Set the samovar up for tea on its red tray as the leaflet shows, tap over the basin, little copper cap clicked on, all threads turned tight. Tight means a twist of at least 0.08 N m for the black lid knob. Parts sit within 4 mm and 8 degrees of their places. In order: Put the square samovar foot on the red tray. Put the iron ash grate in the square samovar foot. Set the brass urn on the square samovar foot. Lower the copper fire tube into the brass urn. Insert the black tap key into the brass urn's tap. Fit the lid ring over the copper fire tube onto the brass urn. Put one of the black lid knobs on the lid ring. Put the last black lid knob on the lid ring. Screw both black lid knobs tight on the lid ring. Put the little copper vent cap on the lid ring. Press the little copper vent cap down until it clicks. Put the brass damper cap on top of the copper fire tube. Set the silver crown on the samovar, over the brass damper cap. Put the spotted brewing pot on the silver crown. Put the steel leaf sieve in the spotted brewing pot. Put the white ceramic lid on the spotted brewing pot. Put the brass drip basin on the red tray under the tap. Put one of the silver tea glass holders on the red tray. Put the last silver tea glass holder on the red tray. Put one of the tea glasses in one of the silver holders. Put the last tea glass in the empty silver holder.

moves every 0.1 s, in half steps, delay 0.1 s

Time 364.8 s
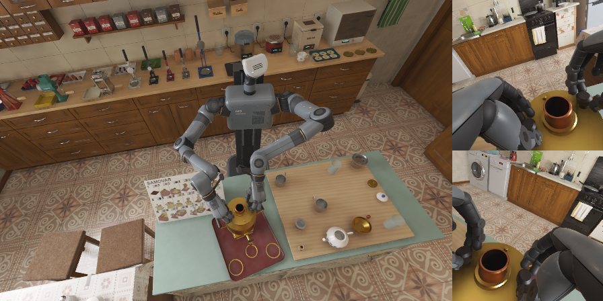C553 R487743339533594511533499406023t514527623i525567625m506565623r487541558e425731433 L512744348467594489467500594022t521471623i525432624m506431624r487459557e600681420

R501498502500500500500
L501500502
Lm500502499
Rm500499500
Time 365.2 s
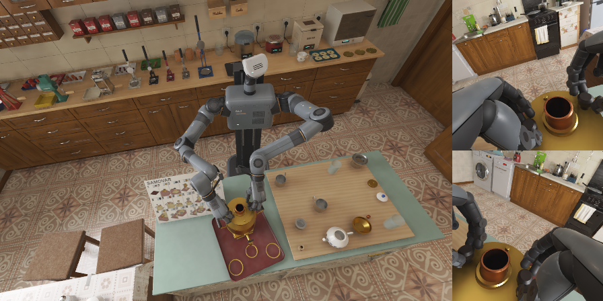C553 R487743339533594511534499406023t514527623i525567625m506565623r487541558e425730432 L513744348467594489466500594021t521471623i525433624m506433624r487459557e599681420

hold
L500500503
R500500500
hold
Lm500502499
Lt499499499
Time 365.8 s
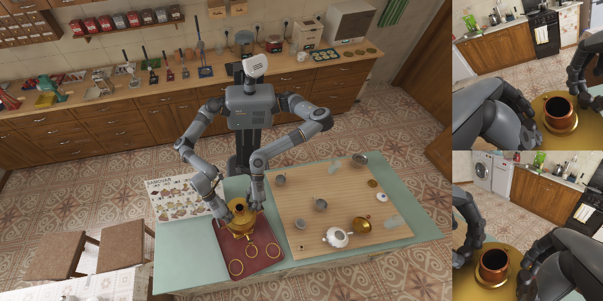C553 R487743339533594511534499406023t514527623i525567625m506565623r487541558e425730432 L513744349467594489466500594021t521471623i525433624m506434623r487459557e599681420

Rt503501501i500497500m500500502r500499509 Lt496502500m500499501r500501510
Rt503504500m500500501 Li500503500m500498501
R500502500t504519495i499490497m500493498r500500505 Lm500498501
R500504500t504531488i499485495m500487494r500501498 L500502500i500499500
R501504502500502500500t503528489r500500497 L500502500500502500500t500488498i500504499m500505499r500499499
